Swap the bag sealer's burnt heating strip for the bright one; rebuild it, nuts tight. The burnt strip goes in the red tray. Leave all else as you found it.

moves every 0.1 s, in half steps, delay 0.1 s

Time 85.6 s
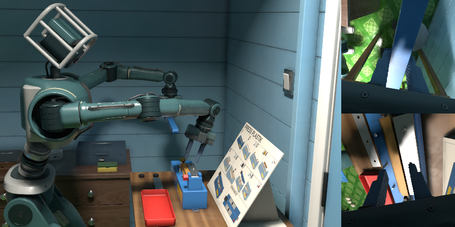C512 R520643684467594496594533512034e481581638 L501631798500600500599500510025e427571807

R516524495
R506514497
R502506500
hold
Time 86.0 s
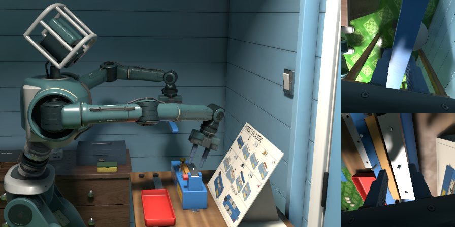C512 R524648683466594495593534511034e480586645 L501631798500600499599500510025e427571807

hold
hold
R500510500
R498522500502502500500
R498524500
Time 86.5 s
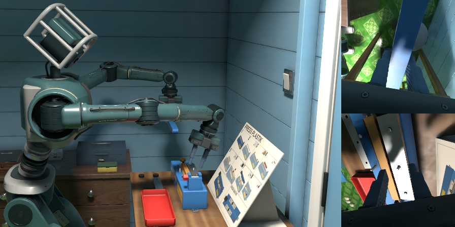C512 R524648683467594495593534511034e480587645 L501631798500600499599500510025e427571807

R498520498
R500512500
R500504498
R496500498
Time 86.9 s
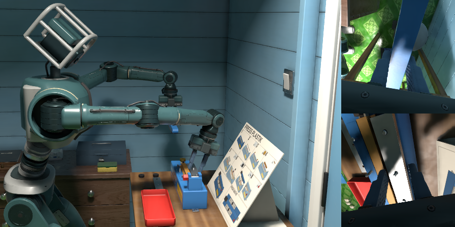C512 R524653683466594496594534511034e480589644 L501631798500600499599500510025e427571807

R490500499
R488500499
R486498499500500498500
R486498497501500492500
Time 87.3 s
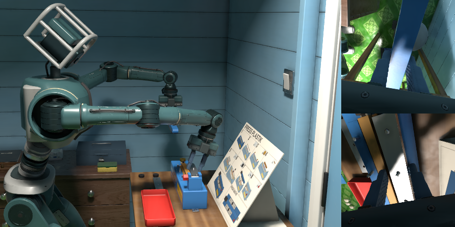C512 R523653683467594496594533511035e481588641 L501631798500600499599500510025e427571807

R486498497503498486500
R486496497502498480500
R486494499502500478489e502464454
R484496499501500488500
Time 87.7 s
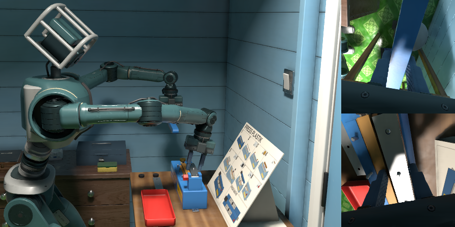C512 R523653683480598498597520512036e482583630 L501631798500600499599500510025e427571807

hold
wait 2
R480500500499498506492
hold
hold
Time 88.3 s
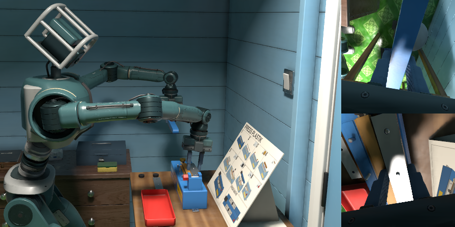C512 R523653683488599499599512511031e482579627 L501631798500600499599500510025e427571807

R490498501505500508490
R498496500509500509500
R500490500
R500484500502500502500
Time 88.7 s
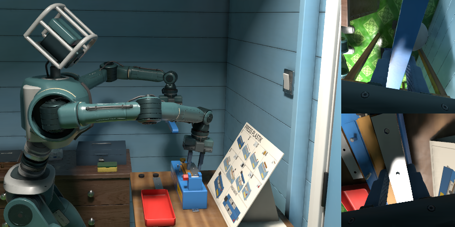C512 R523652683485599503598515511031e482580626 L501631798500600500599500510025e427572807

R500480500
R498478500
R498472500
R494464501
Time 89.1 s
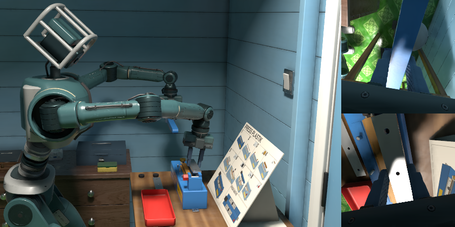C512 R523649683485599503598515511031e482579626 L501631798500600499599500510025e427572807

R472458503
R448458505
R424482507
R408514508502500500500
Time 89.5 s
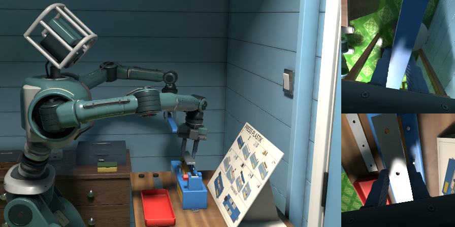C512 R515640684485599503598514511031e481573622 L501631798500600499599500510025e427572807

R402540509
R406550508500500498500e496496478
R412556508
R416560508
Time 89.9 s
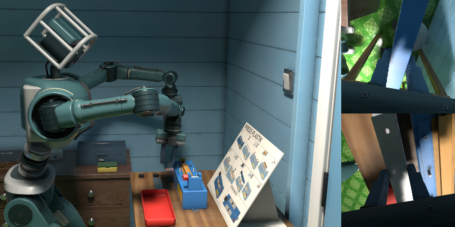C512 R495648685487599503599512512031e480571615 L501631798500600499599500510025e427571807

R420562505502500500500
R426560507502500498500
R440554505
R452548504
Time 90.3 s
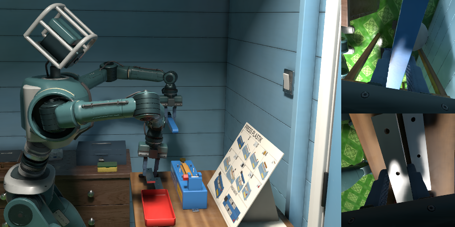C512 R478661687488599504599512512031e480575615 L501631798500600500599500510025e427571807

R468542503
R482536502
R492526501
R498516500
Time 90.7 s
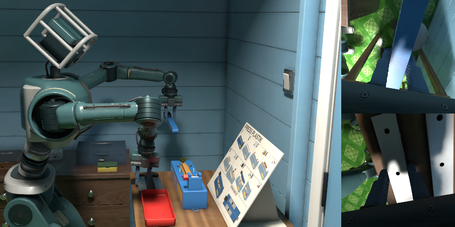C512 R472670687488599504599512512031e481580618 L501631798500600500599500510025e427571807

R500508498
hold
hold
R500500500500500500500
hold
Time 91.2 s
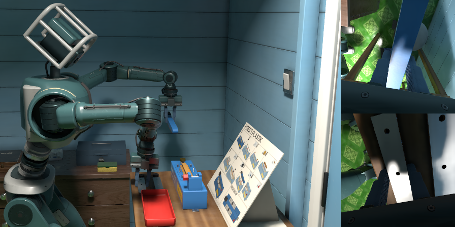C512 R472671688488599504599511512031e481581618 L501631798500600500599500510025e427571807

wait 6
R500500500500500500510
R500500500500500500509
hold
hold
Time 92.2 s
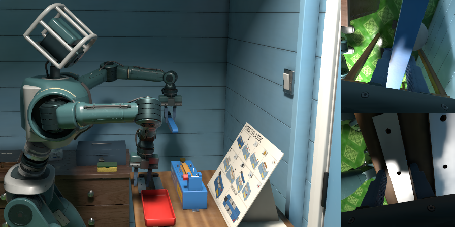C512 R472671688489599504599511512040e481580618 L501631798500600499599500510025e427571807

R500498500
R500488498
R504474498500500500486
R518452502
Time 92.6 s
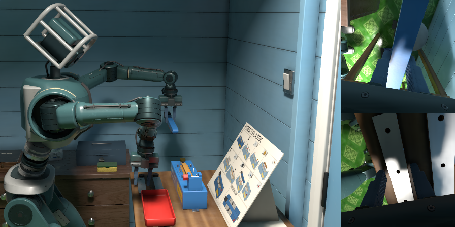C512 R472669687489599504599511512036e481580618 L501631798500600499599500510025e427571807

R539436505498500498500
R561430507498500496500
R573430510498500496500
R583436511497500494500
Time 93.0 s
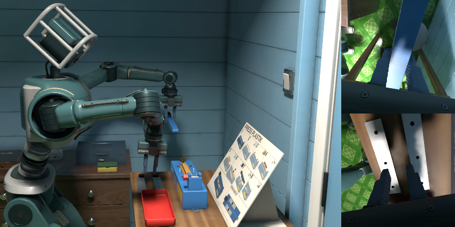C512 R482656689490599503599509511026e480574616 L501631798500600500599500510025e427571807

R589442510497500492500
R591452510497498492500
R589462510497498494500
R583482509497500494500
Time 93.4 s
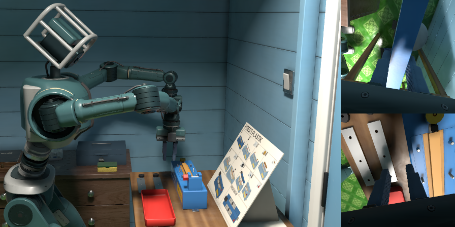C512 R502644691495600501599505512026e480570620 L501631798500600500599500510025e427571807

R569500508499500494500
R547520506499500494500e502512526
R526532502
R510530501
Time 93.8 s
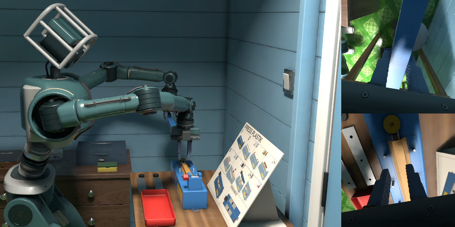C512 R514645692498600500599502512026e481572627 L501631798500600500599500510025e427572807

R504520500500500498500
hold
hold
R498502500
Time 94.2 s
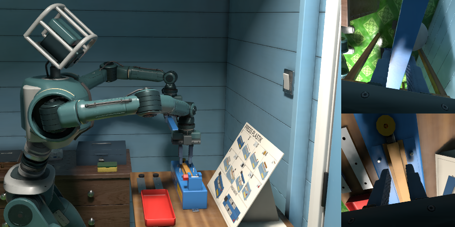C512 R515649692499600500599501512026e481575628 L501631798500600499599500510025e427572807

R500512500
R500522500
R500524500
R500522500
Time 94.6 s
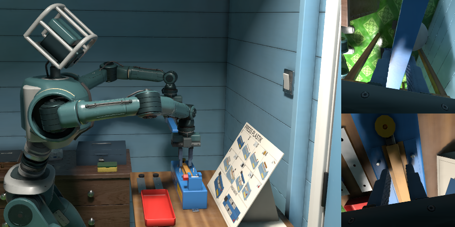C512 R515652692499600500599501512026e481576628 L501631798500600499599500510025e427572807

R500514500
R500506500
hold
R500504500500500500474
hold
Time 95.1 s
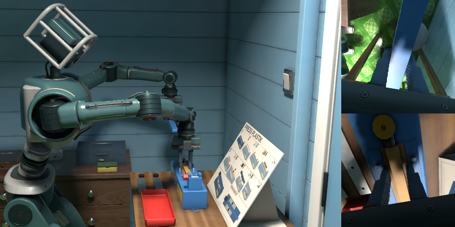C512 R515655692499600500599501512026e482578628 L501631798500600500599500510025e427572807

hold
hold
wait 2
R500492500
R500480500
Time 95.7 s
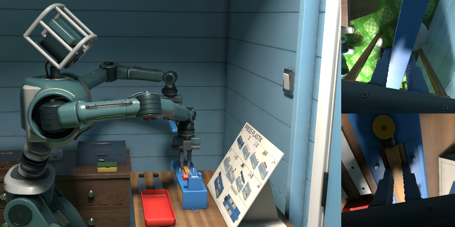C512 R515655692499600500599501512016e482578628 L501631798500600500599500510025e427572807

R498468500
R490464505498494500500
R470470521498470500500
R445476539500444500500
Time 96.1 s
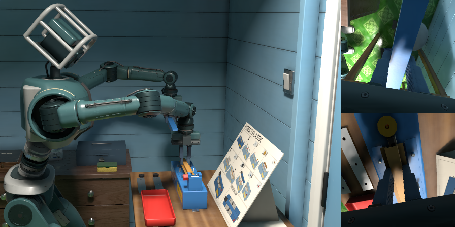C512 R515649693499600500599501514016e481575628 L501631798500600500599500510025e427572807

R428482553500424500500
R419488559500412500500
R415492562500408502500e495492539
R413496562500406502500
